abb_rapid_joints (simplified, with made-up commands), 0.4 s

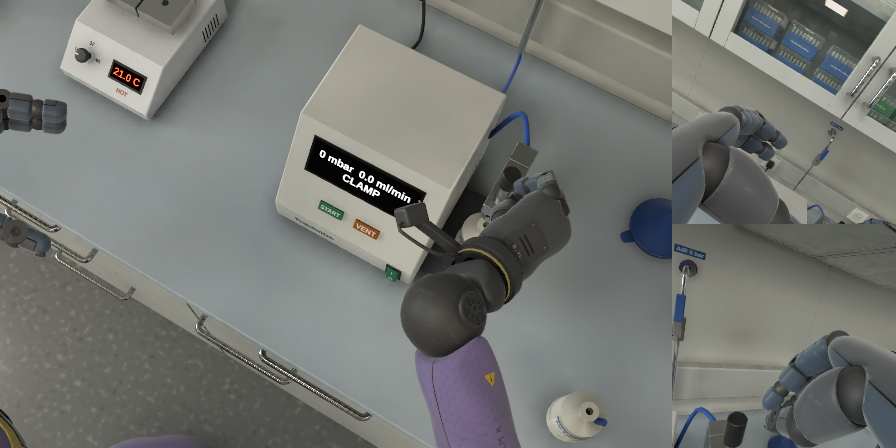R joints 46 52 -39 105 11 -72 91, 607 -383 339, 58 9 -81, 62 -70 36, 0, tips 17 33 106, 26 45 107, 7 45 107. L joints 106 28 -81 137 -144 82 -15, 397 -27 548, 36 -87 -33, -92 -38 0, 83, tips 17 11 104, 26 -92 107, 7 -92 107. Torso joints 476. Camera 261 -319 1083, 32 13 -94, 36 -93 -1
T_ROB_R: MoveAbsJ [46.4,51.8,-39.3,104.5,11.2,-71.7,91.3], v10, fine, tool0;
T_ROB_R: g_MoveTo 0.0;
T_ROB_R: Set_thumb [16.7,33.4,106.0];
T_ROB_R: Set_index [26.3,44.6,106.7];
T_ROB_R: Set_middle [7.2,44.6,106.7];
T_ROB_L: MoveAbsJ [106.1,27.7,-80.9,136.9,-144.3,82.2,-15.3], v10, fine, tool0;
T_ROB_L: g_MoveTo 82.6;
T_ROB_L: Set_thumb [16.7,10.8,104.2];
T_ROB_L: Set_index [26.3,-91.7,106.6];
T_ROB_L: Set_middle [7.2,-91.7,106.6];
Set_torso [475.6];

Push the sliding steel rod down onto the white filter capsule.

T_ROB_R: MoveAbsJ [49.7,48.4,-42.3,100.1,10.0,-71.1,91.3], v60, fine, tool0;
T_ROB_R: Set_thumb [17.9,45.7,101.3];
T_ROB_R: Set_index [26.3,36.3,102.3];
T_ROB_R: Set_middle [7.2,39.3,104.3];
T_ROB_L: MoveAbsJ [106.3,27.7,-80.7,136.8,-144.0,82.1,-15.4], v10, fine, tool0;
Set_torso [474.2];
